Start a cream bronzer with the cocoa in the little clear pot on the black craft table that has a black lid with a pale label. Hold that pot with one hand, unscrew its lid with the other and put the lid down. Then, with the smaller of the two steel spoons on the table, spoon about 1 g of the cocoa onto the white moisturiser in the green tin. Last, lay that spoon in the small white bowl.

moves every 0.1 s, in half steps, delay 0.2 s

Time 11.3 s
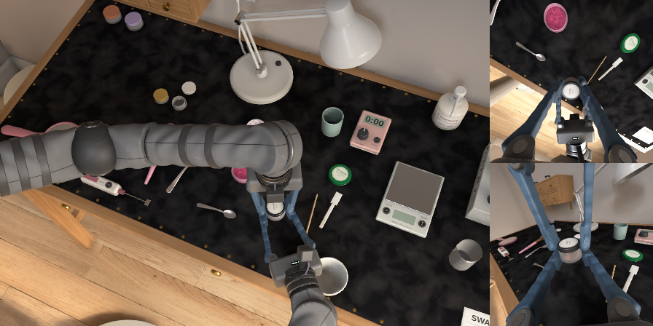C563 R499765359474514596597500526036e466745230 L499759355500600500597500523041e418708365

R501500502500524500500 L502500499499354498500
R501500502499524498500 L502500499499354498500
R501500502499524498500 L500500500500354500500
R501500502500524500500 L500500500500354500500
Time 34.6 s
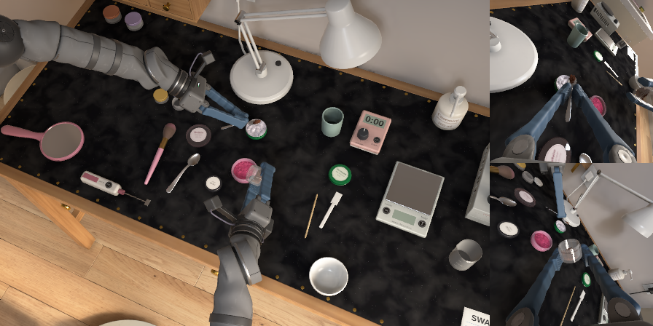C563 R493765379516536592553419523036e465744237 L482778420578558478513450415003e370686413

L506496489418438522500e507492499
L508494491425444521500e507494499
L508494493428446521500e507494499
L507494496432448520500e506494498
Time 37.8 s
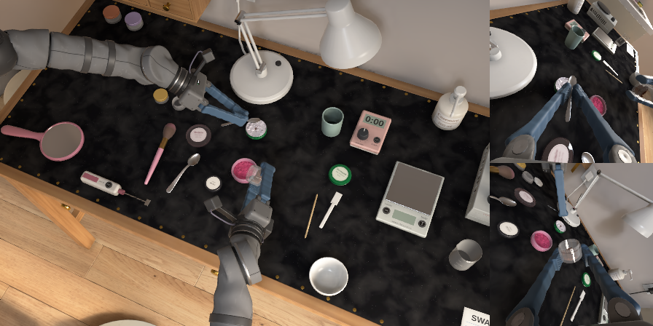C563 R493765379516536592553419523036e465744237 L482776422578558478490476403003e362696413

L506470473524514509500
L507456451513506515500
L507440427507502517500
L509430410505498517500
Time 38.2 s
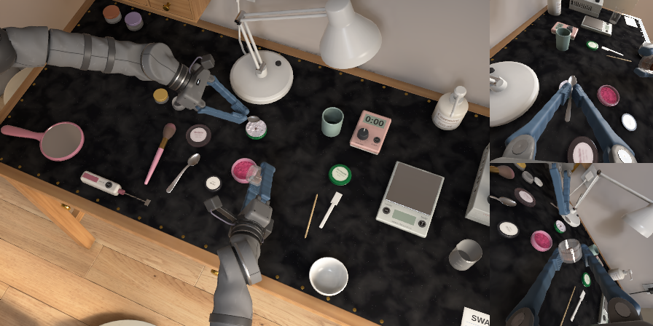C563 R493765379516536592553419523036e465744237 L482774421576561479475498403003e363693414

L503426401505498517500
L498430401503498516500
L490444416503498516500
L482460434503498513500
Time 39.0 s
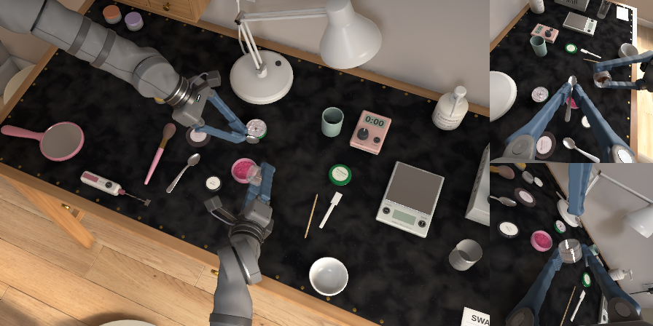C563 R493765379516536592553419523036e465744237 L481756396566574484476500403003e374653409

L468488448502498511500e493474495
L467502438502498514500e502484493
L469516429503498516500e504504499
L478522439
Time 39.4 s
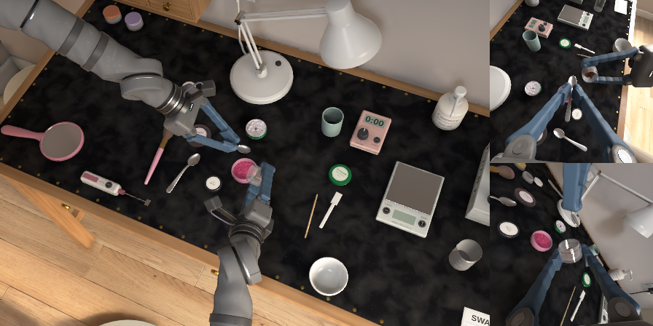C563 R493765379516536592553419523036e465744237 L477754390562577485477500403003e374649408

L488516462502498509500
hold
hold
L500500497500500500500
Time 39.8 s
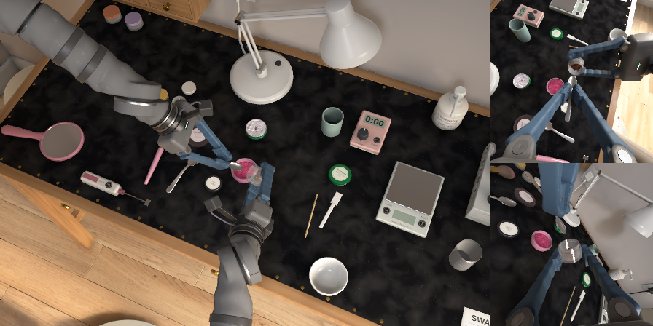C563 R493765379516536592553419523036e465744237 L473757381556582487478500402003e375650408

hold
hold
hold
hold
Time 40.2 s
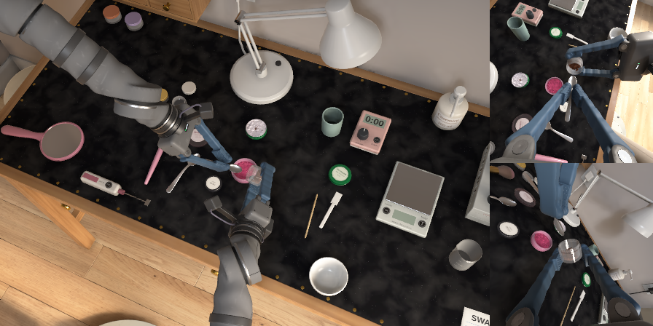C563 R493765379516536592553419523036e465744237 L473757380556582487478500402003e375650408

L509500498503500513500e528488483
L517502495507500526500e551486471
L526502490509500537500e569492463
L528504486509500540500e570506465
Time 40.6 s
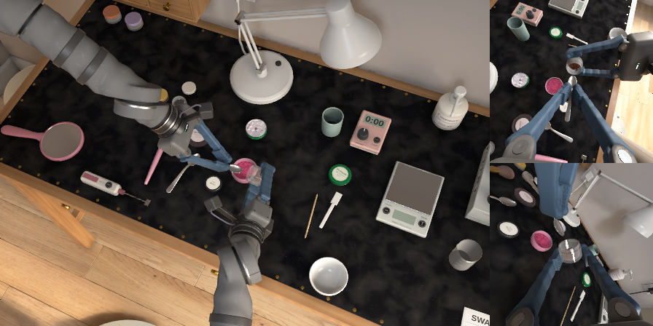C563 R493765379516536592553419523036e465744237 L473757380555582487478500402003e375650408

L525506486507500532500e558516473
L523508487503500521500e544522483
L523510490e529524490
L520512493e519528497
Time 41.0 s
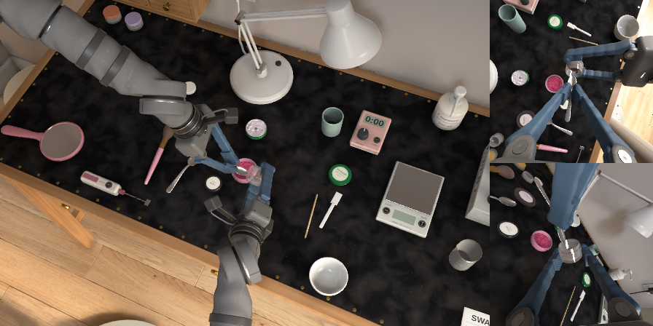C563 R493765379516536592553419523036e465744237 L478757379538592492478500402003e387651402

L520510496e511526501
L516510497502500499500e505526503
L511506498500500497500e500524506
L507504499500500494500e491524511
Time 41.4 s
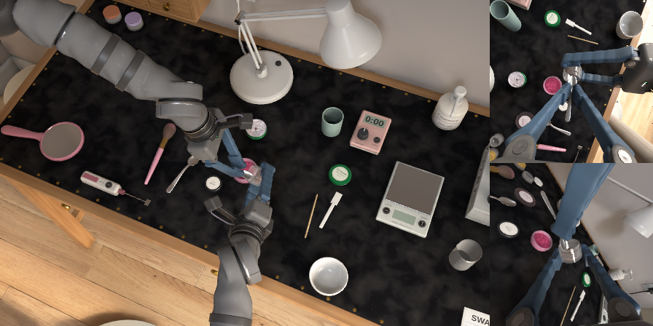C563 R493765379516536592553419523036e465744237 L480759377534594492478499402003e389654402

L503502500497500487500e474530522
L502502499496500480500e457538533
L500502500493500471500e445540538
L502500499492500464500e440540537
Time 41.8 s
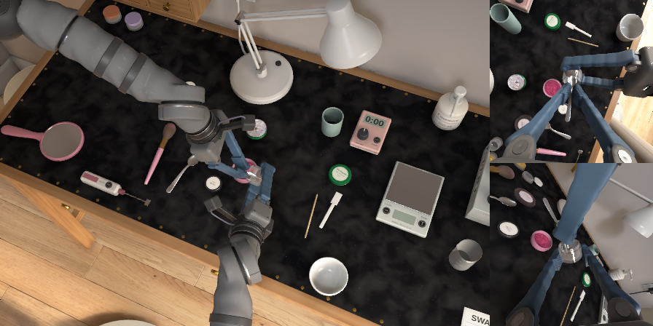C563 R493765379516536592553419523036e465744237 L482760377537593492478500402003e389658403

L502500499492500464500e441536533
L503498497492500467500e446538529
L503498497493500471500
L502496499493500474500
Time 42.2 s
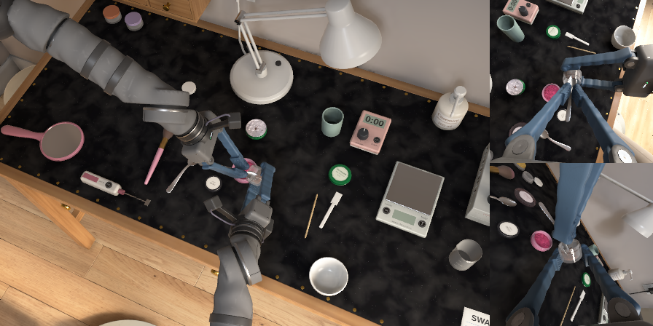C563 R493765379516536592553419523036e465744237 L482760377553584489478500402003e379665410

L503498500493500474500
L504496499494500476500
L504498502494500478500
L503498500496500480500
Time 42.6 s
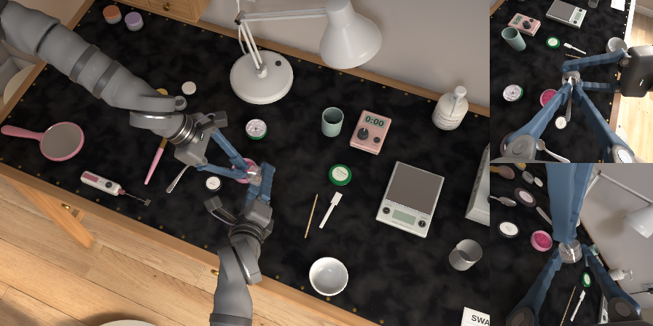C563 R493765379516536592553419523036e465744237 L483760377563577486478500402003e373669412

L501500502495500483500
L498502501497500484500
L494502502498500486500
L490500504498500489500
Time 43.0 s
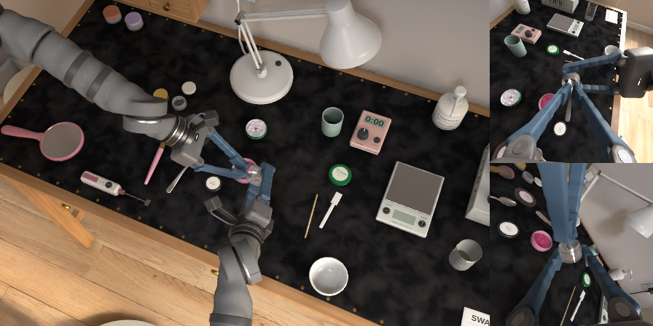C563 R493765379516536592553419523036e465744237 L483759377570569484478500402003e368677414

L486500505498500491500
L481500506498500494500
L478500506
L476502506
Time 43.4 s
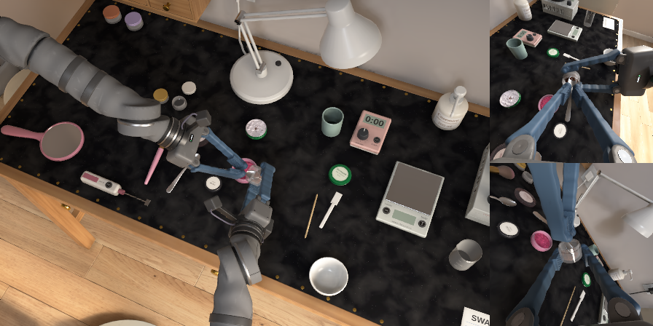C563 R493765379516536592553419523036e465744237 L482759377575564483478500402003e362683416

L474502507
L471500507
L470496508
L468492509
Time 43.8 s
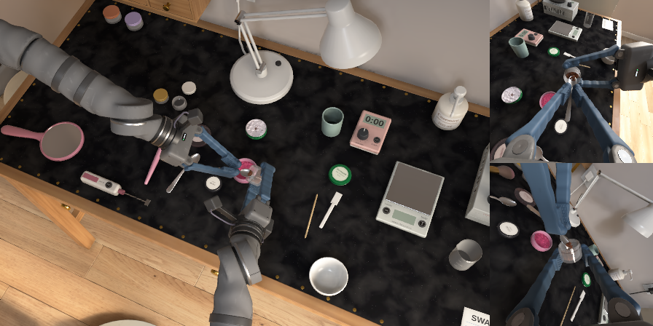C563 R493765379516536592553419523036e465744237 L478760378576563483478500402003e358683416

L467486511501502502500e473472505
L465482515501500504500
L469486535500498503500
L477496558500496500500
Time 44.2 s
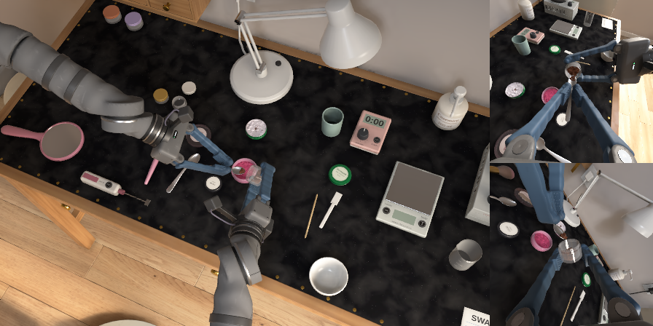C563 R493765379516536592553419523036e465744237 L474759380576563483478500402003e353682417

L490506576499494496500
L502514584499492493500
L513518587499492493500
L523524589499490493500
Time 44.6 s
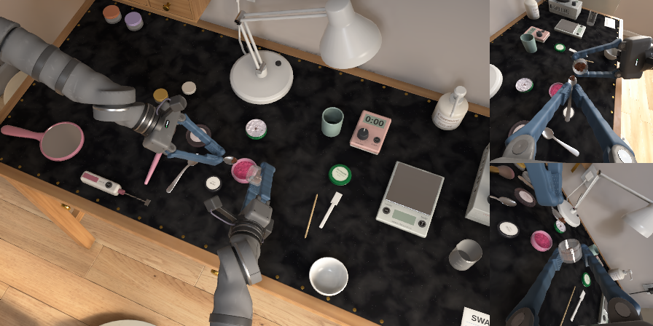C563 R493765379516536592553419523036e465744237 L470758388576563484480500402003e349678418

L530528591500490494500
L533534588500490494500
L533538586500490494500
L535542582499490493500
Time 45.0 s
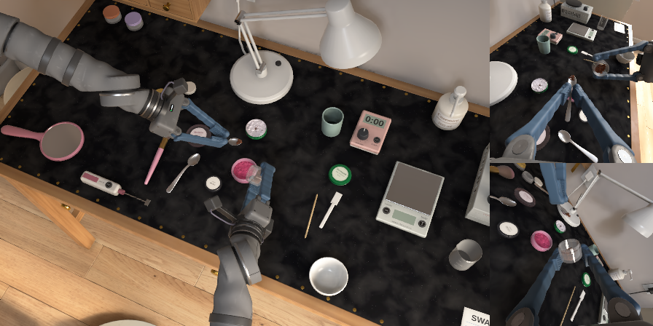C563 R493765379516536592553419523036e465744237 L473761400579560487484500401003e350678418

L532548576499490493500e543534491
L528556571501490492500
L523564562
L517566552500492494500
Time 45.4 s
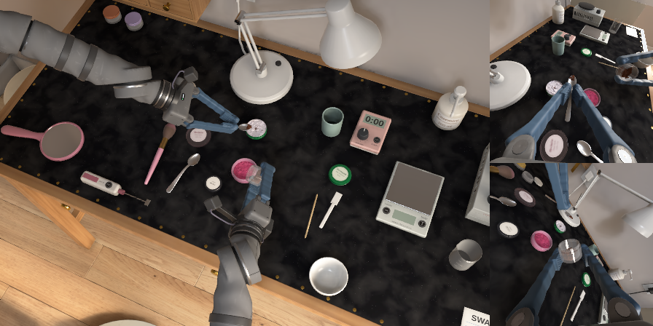C563 R493765379516536592553419523036e465744237 L478768413581557491489499401003e360681416

L512550538
hold
hold
L501504502
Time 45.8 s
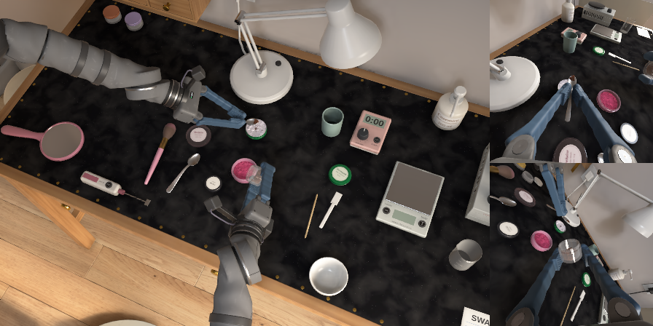C563 R493765379516536592553419523036e465744237 L481776421583555493492500400003e363687415

hold
hold
hold
L500500500502502499500
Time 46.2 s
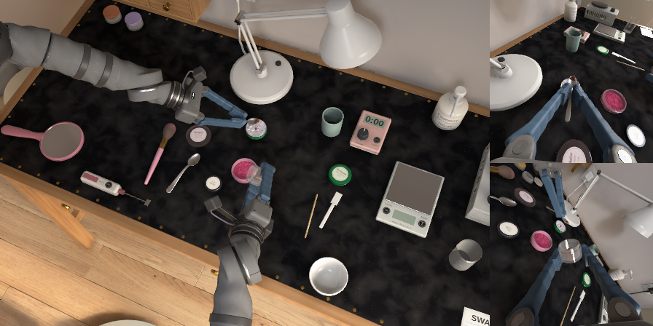C563 R493765379516536592553419523036e465744237 L481778422583555494493500400003e363689415

L500500503516510497500
L502500506533520498500
L504500510553534496500
L506498513568546496500
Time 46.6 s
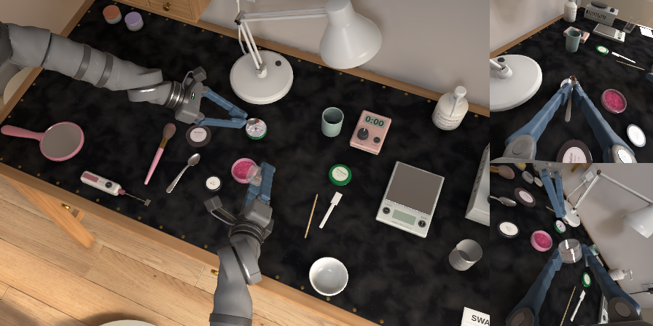C563 R493765379516536592553419523036e465744237 L481778422584555494492501400003e363689415

L506500516583554494500
L506498516591560494500
L506500516595560493500
L506498513594560495500
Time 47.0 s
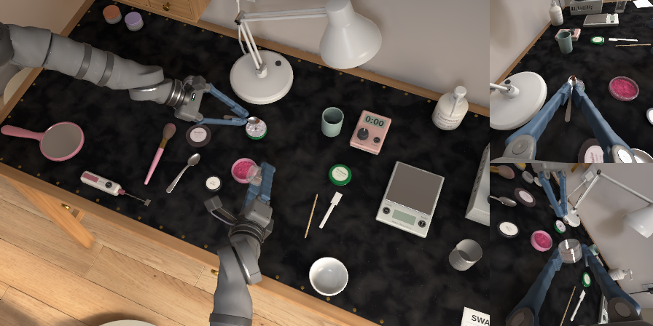C563 R493765379516536592553419523036e465744237 L482778423584554494473532409003e364690414

L508498512588556494500e506504498
L508496509581552495500e511496498
L510496505575550495500
L508496503571546496500
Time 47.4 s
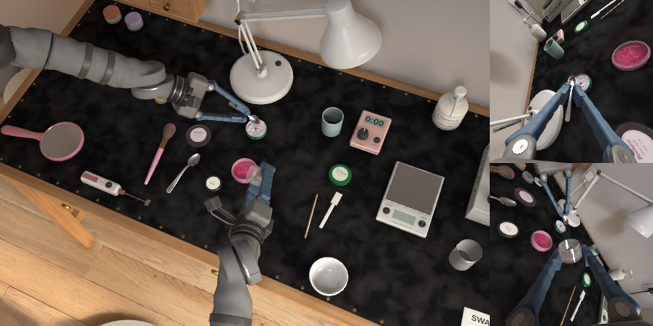C563 R493765379516536592553419523036e465744237 L483778426584554495451570448003e364691414

L508494503568544496500e509494498
L507494499567542497500e507492499
L507492499565542496500
L507490496564542497500
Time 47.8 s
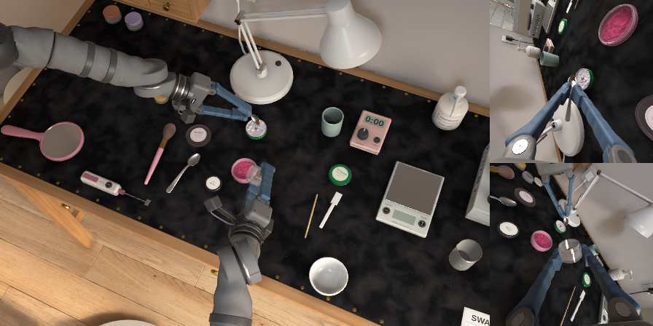C563 R493765379516536592553419523036e465744237 L484777426584554494445583492003e365691414

L507492496558538497500
L505492496548532497500e504494499
L503496497533522498500
hold
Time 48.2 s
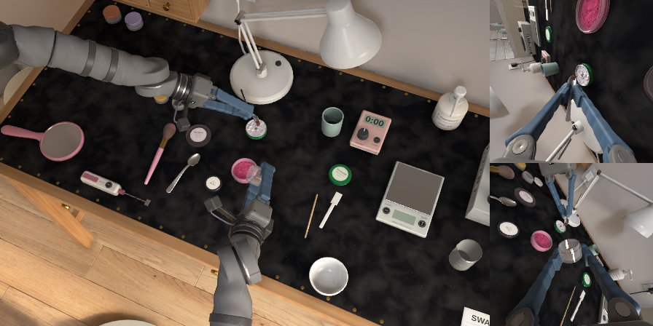C563 R493765379516536592553419523036e465744237 L486776426584554495451579536003e366690414

hold
L500500500503502500500
hold
hold
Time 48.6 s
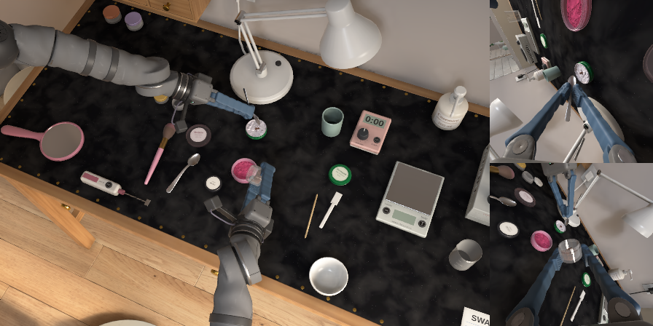C563 R493765379516536592553419523036e465744237 L486775426584554494454575548003e366690414

hold
R494500487505504512500 L497500500480486502500
R485500471511508525500 L496502501457472503500
R473500452517514541500 L491504502429454504500
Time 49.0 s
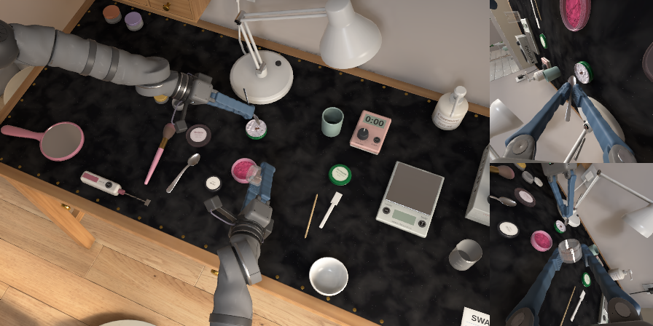C563 R493765379516536592553419523036e465744237 L486775426584555494454575548003e366689414

R467500436522518552500 L490506504410442504500
R461500425526520565500 L489504502399434506500
R457500415529520573500 L489504499392430507500
R456502411532520579500 L489502496389428507500
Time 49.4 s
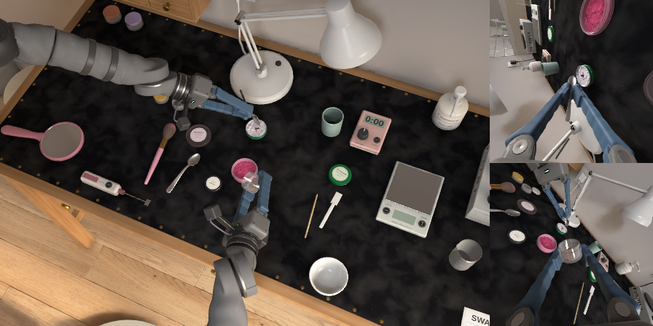C563 R489765372515532594571430512036e458751228 L485776426584554494446584508003e367688414

R455500409532518579500 L492500494389428507500
R457500412529516576500 L491500492388426509500
R461500420527514570500 L492496488386426507500e494490502
R467500433523510560500e448512432 L492496485392428507500
